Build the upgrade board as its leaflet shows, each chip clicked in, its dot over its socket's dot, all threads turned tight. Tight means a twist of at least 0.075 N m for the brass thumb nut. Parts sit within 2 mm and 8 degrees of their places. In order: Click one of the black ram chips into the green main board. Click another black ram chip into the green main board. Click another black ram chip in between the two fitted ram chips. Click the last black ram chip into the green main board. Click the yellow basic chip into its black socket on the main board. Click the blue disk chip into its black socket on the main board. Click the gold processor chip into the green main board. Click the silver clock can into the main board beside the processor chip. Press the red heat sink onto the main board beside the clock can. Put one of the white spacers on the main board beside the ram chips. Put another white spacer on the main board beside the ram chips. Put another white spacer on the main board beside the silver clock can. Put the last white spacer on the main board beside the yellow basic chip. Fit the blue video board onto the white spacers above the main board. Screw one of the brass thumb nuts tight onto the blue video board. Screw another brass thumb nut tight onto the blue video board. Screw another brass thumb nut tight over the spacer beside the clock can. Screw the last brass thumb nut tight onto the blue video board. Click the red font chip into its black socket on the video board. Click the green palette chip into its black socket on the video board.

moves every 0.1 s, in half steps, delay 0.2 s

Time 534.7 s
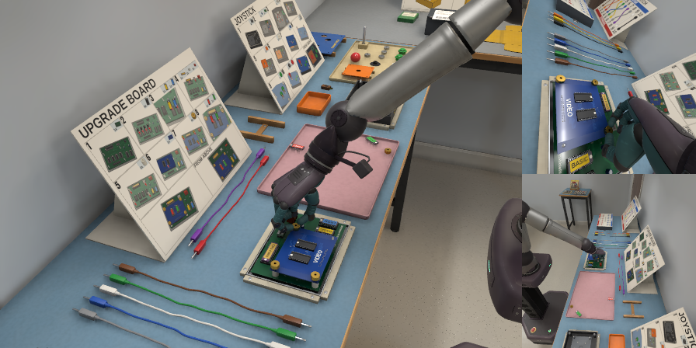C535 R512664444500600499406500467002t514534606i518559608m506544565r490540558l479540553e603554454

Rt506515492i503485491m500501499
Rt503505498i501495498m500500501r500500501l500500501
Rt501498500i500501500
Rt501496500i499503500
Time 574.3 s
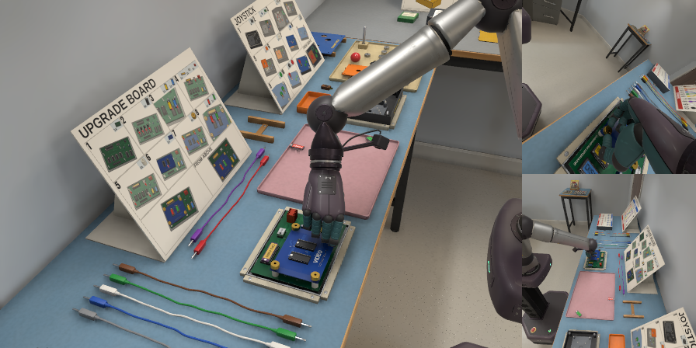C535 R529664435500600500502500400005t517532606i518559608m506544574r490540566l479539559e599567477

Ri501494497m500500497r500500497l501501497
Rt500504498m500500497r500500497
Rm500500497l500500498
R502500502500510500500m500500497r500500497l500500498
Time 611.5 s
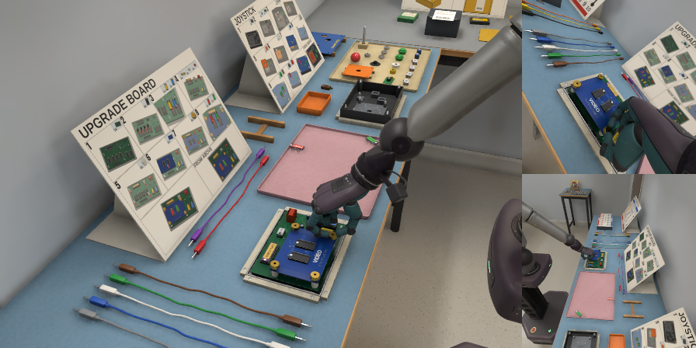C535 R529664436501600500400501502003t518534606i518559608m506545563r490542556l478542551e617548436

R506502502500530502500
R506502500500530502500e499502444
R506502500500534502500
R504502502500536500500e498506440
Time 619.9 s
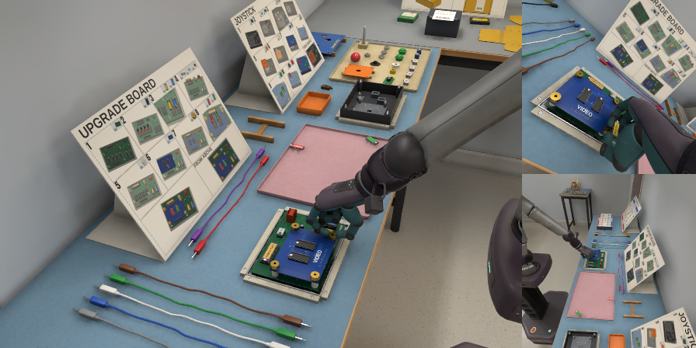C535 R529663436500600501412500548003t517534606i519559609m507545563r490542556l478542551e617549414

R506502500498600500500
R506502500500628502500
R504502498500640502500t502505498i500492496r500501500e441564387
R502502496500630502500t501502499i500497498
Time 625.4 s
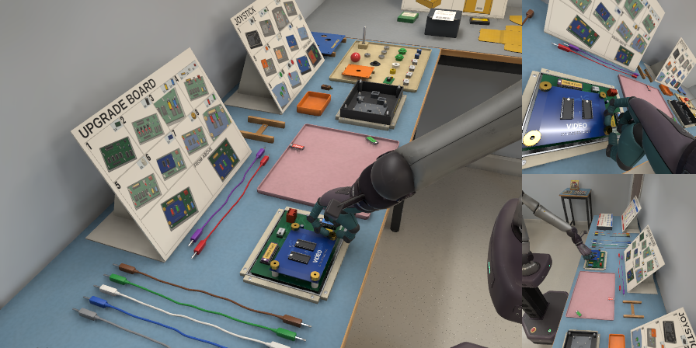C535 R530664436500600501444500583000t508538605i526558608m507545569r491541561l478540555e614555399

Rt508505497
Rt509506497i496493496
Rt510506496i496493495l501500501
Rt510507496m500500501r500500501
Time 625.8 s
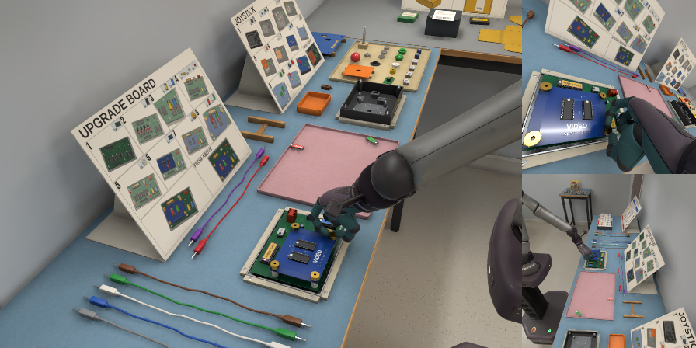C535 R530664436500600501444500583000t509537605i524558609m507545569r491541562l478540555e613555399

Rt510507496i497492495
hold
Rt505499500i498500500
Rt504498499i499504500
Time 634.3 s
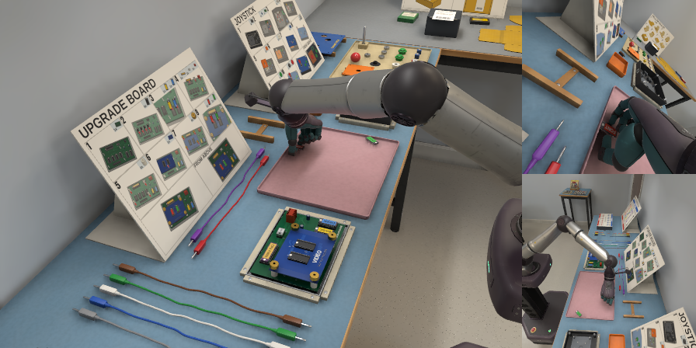C535 R518671528500600500544500590008t518531607i518562608m507544574r490540566l478540560e558587435

Rt500502500i501495500
Rt500499499i500498499
Rt500501498i500497497m500500497r500500498l501500498
Rt500503498r500500497
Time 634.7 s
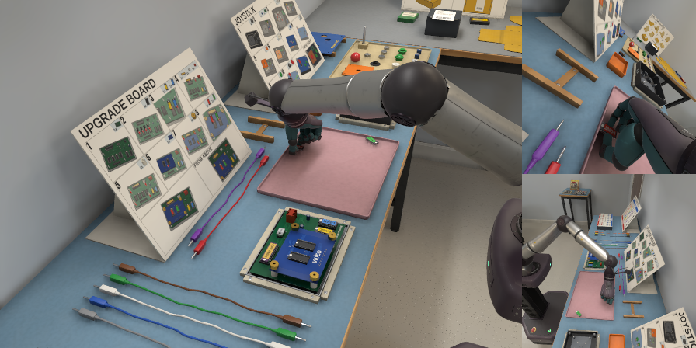C535 R518671528500600500544500590005t517532607i518559609m507544574r490540566l478540560e558587435

Rt501505498i501495498m500500497l501500497
Rm500500497r500500497
Rm500500497r500500497l500500498
Rm500500497r500500497l500500498
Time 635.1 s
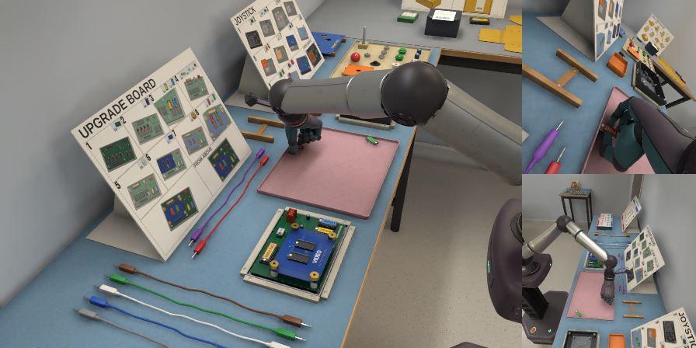C535 R518671528500600500544500590004t518533606i518559608m507544570r490540562l479540557e558587435

Rm500500497r500500497l500500498
hold
Rm500500497r500501497l500501498
R502490502
R502480500m500500497l500501498
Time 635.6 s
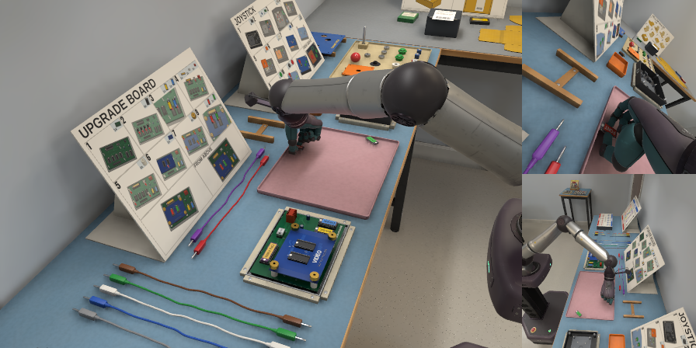C535 R518671528500600500544500590004t518533606i518560608m507544567r490540559l479540554e558587435

R501462490
R500448474m500501498r499501499l500501498
R498442442
R499442412
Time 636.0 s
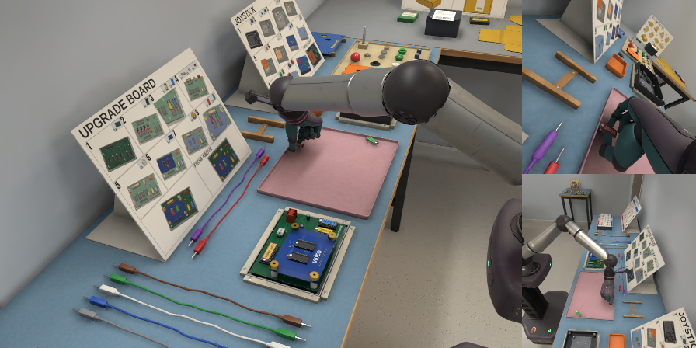C535 R518668527500600500544500590004t518533606i518560608m507544564r490541557l478541552e560585434

R497450386500498500500r500501499
R496458372
R496468364
R497474362500498500500
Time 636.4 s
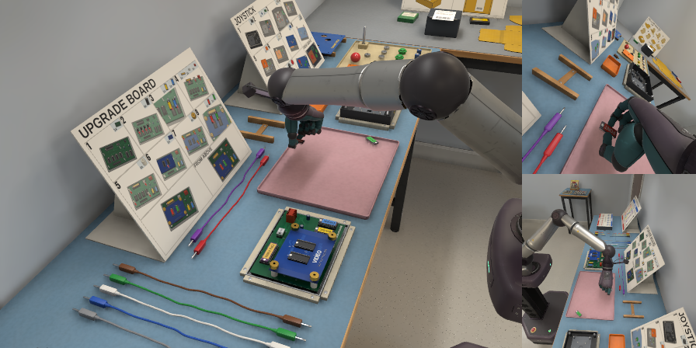C535 R518659513499600501543500590005t518533606i518560608m507545563r490542556l478542551e565578422

R497480360
R497484360
R495488360
R495492360498498500500
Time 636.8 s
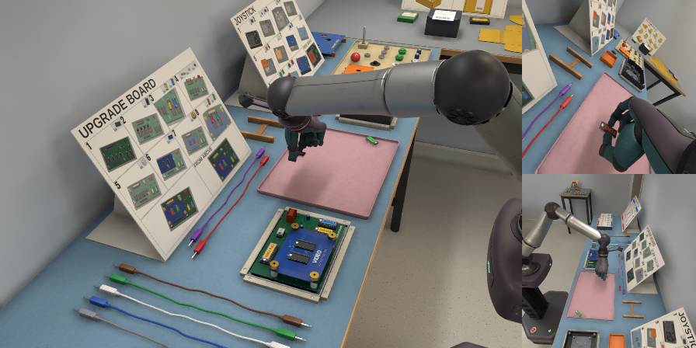C535 R516655488499600501542500591005t518533606i518560608m507545563r490542556l478542551e573573409

R495496358
R497498358498498498500
R495500358500498498500
R495502360
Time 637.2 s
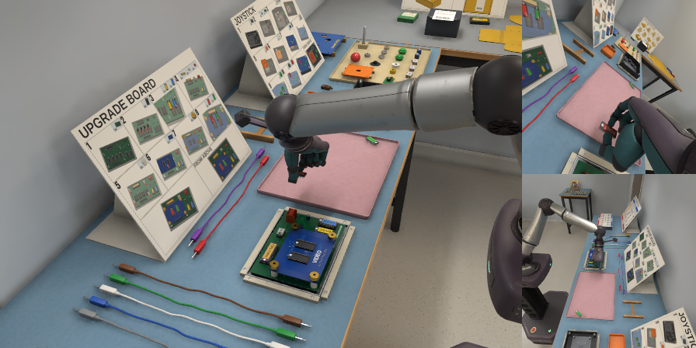C535 R515654465499600500541500591005t518533606i518560608m507545563r490542556l478542551e580572398

R495508360500498500500
R495512360498498500500
R496516368498498500500
R497520380
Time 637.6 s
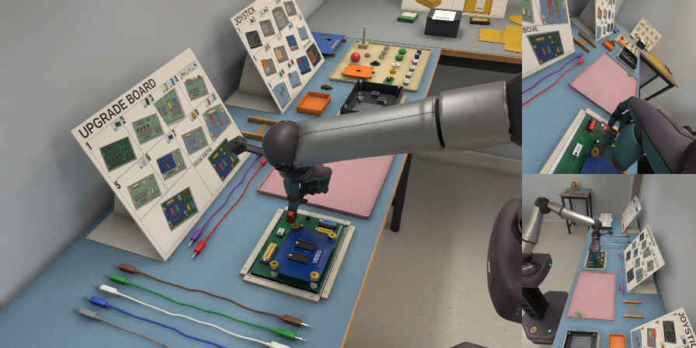C535 R514655442500600501540499591005t518533606i518560608m507545563r490542556l478542551e585573390

R498528406500498500500
R500532432
R502530460
R501524482
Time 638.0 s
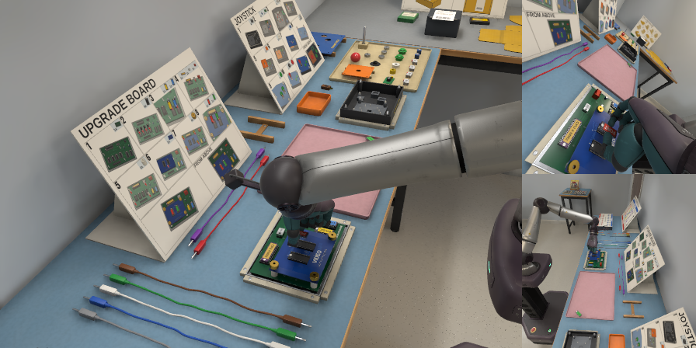C535 R513658426500600501540499592005t518533606i518560608m507545563r490542556l478542551e587576384

R502516494
R502508500498500500500
Rt499502499i501494497r500501500
hold
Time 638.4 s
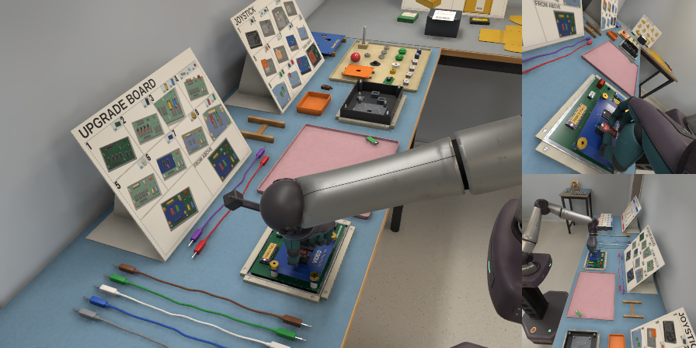C535 R513662422500600501539500592005t518533606i518560608m507545563r490542556l478542551e586578383

hold
hold
R504500500500498500500
R504502500
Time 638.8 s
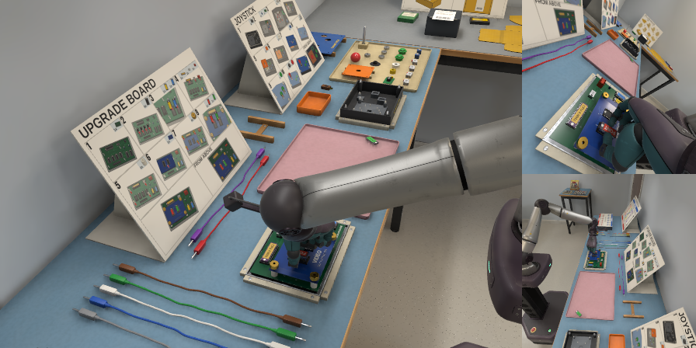C535 R513663422500600500539500592005t518533606i518559608m507545563r490543556l478542551e586578383

hold
R502504500
R502504502
R502504502
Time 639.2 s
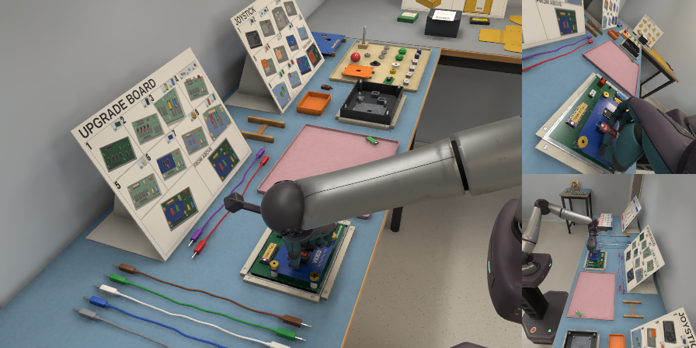C535 R513663422500600500539500592005t518533606i518559608m507545563r490543556l478542551e586578383

hold
hold
R502500500
hold
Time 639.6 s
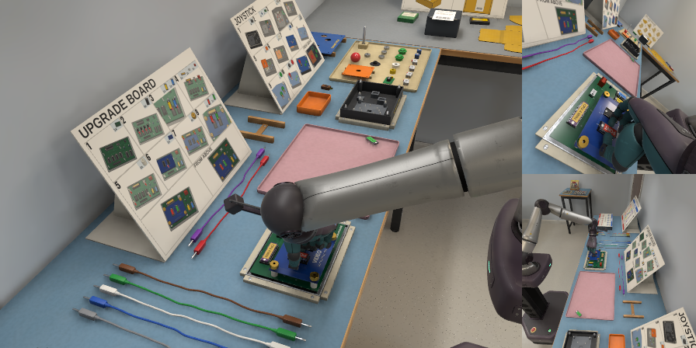C535 R513664422500600500539500592005t518533606i518559608m507545563r490543556l478542551e586578382

hold
Rt500501499i501496498
Rt500501500i500499500
Rt500498500i500502500
Rt500496500i500504500
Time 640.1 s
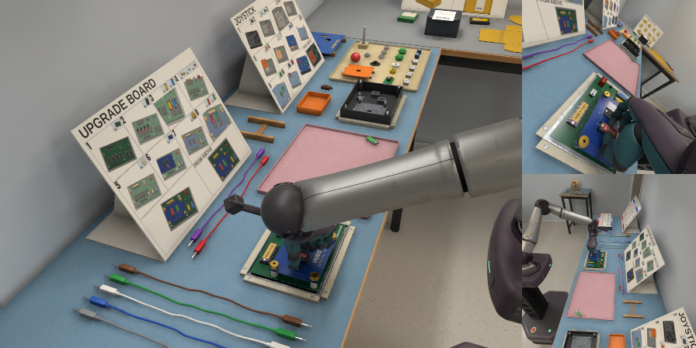C535 R513664422500600500539500592005t518533606i518560608m507545563r490543556l478542551e586578382

Rt500496500i500504500
hold
Rt499500500i499503500m500500501
Rt500501500i499501500m500499505r500498504l500499501
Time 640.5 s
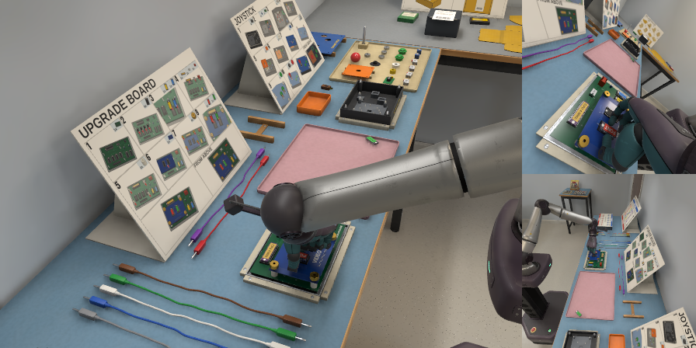C535 R513664422500600500539500592011t518528607i518564608m507545563r490543556l478542551e586578382

R504496502m500498507r500499504l501498505
R504490502m500498508r500498507l500498504
R502484502m499500506l501498504
R502482502i500500499m499500504r500499505l501498503
R502486502r500500502l501499503
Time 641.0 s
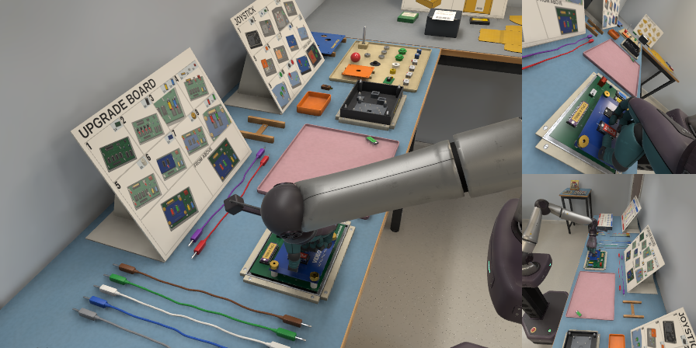C535 R513663422500600500539500592009t518529606i517565608m507543572r490541563l478539555e586578383

Rr500500502
R502494500
R502492502m500501501l500501501
Rt500505500i501495500l500501501
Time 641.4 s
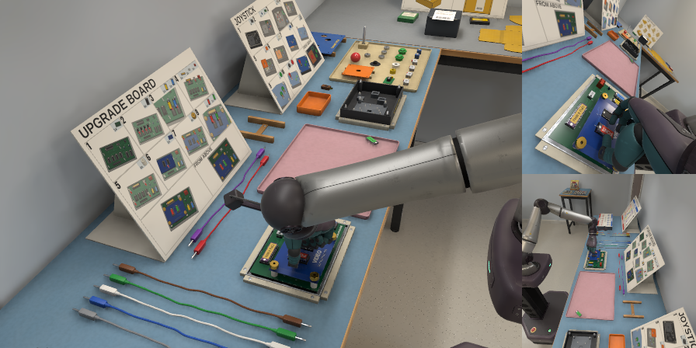C535 R513661422500600500539500592010t518529606i518565607m506543573r490540565l479538558e587577383

R502494504
Rl500500501
Ri500495500
Ri500495500
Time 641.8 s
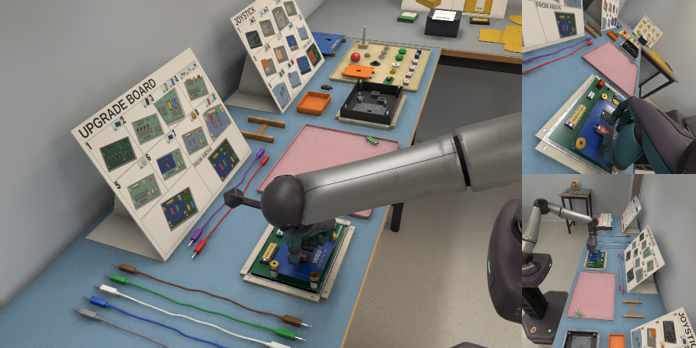C535 R513661422500600500539500592004t518533606i518561608m506544574r490540566l479539559e587577383

Rt500501500i500495500
Rt500502500i501495500
Rt500503500i501495500
Rt500503500i501495500
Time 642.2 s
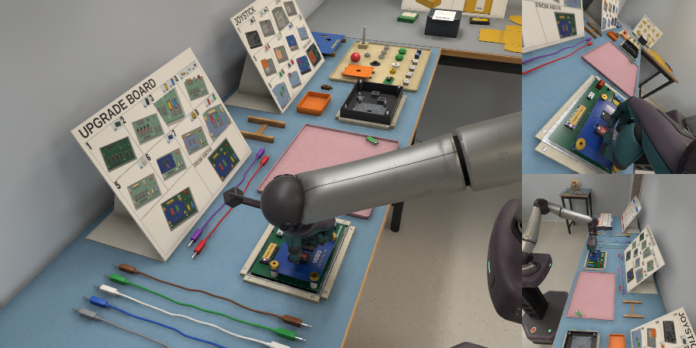C535 R513661423500600500539500592000t518535607i519556608m506544574r490540566l479539560e587577383

Rt500503500
Rt500504500
R502504500t500504500
R502508500t500505499
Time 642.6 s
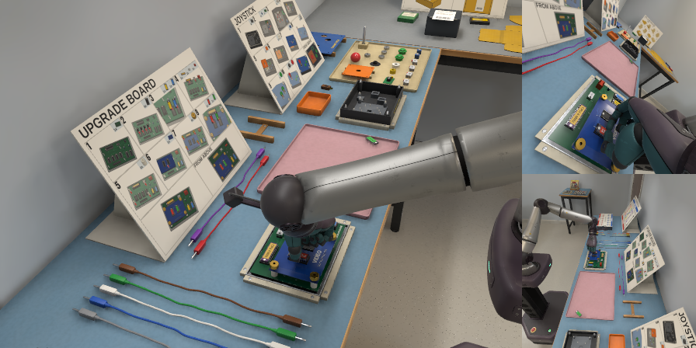C535 R513661422500600500539500592000t518538607i520551608m506544574r490540566l479539560e587577383

R502510500t500502498i500497498m500500499r500500499l500500499
R504508502t500502498m500500497r500500497l500500498
R504504506l501500497
Rm500500497r500500497
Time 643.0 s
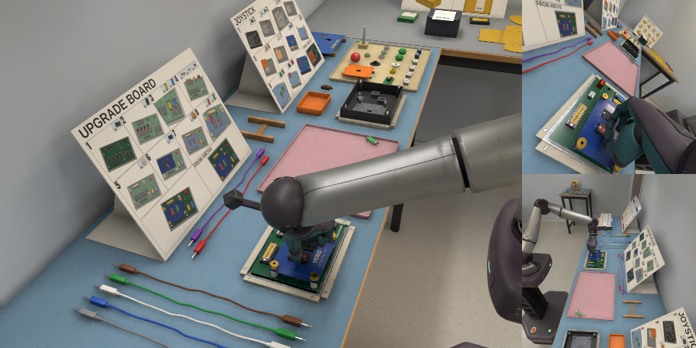C535 R513662422500600500539500592000t517540607i519551608m506544573r490540565l478539559e586577383

R500500504m500500497r500501498l501501498
R498500502t501506497i501495497m500500497r500501498l500501498
R498500498t501507496i501494496m500500497r500500497l500500498
R502500494i501494497m500500497r500500497l500500498
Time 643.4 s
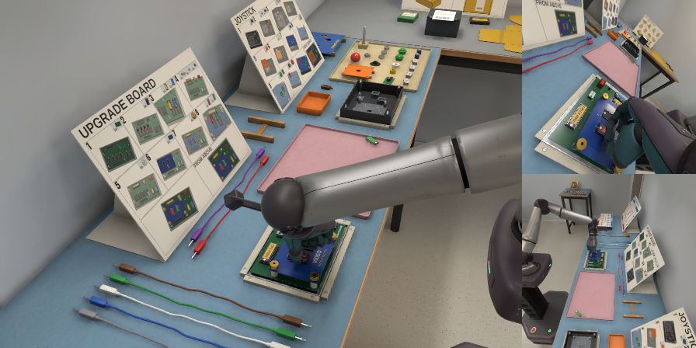C535 R513662423500600500539500592000t517540606i519550607m506544569r490541562l479540556e586577383

R506500494m500500497l500501498
R508500498m500500497r500501497l500501498
R510498503m500500497l500501498
Rl500501498
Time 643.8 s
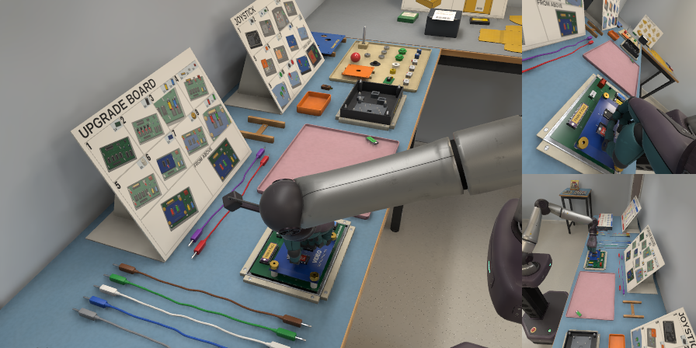C535 R513662422500600500539500592000t517540606i519550607m506544566r490541559l479540553e586578383

R502500504m500501498r499501498
Rl500501499
R498504502t501506497i501495497m500501498l500501499
R500506500t500501499i500499499m500500499r500501500
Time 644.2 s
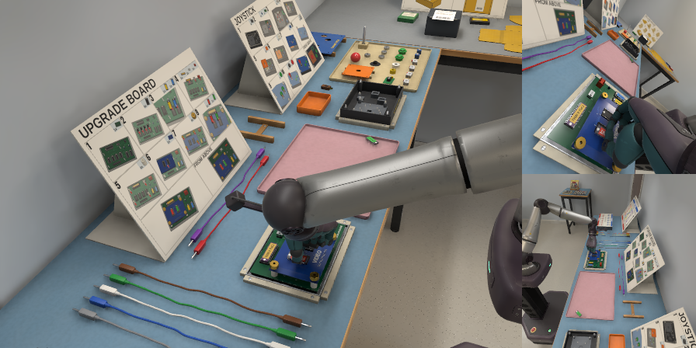C535 R513662422500600500539500592000t517540606i519550607m506545563r490542556l478541551e586577383

R500510500m500499502r500500502l501499501
R500514500t500502499m500499504r500500503l501499503
R500516502t501505498i501496499
R500518502t501507497i501494498m500500501r500500501l500500501
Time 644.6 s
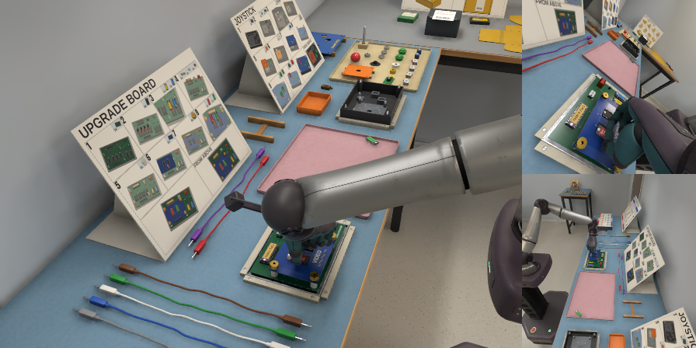C535 R513663422500600500539500592000t517540605i519551606m506544563r490542557l478541551e586578383

Rt501507498m500501499r500500498l500500499
R502518500m500501498r500501498l500500498
Rm500501498r500501498
Rl500501499
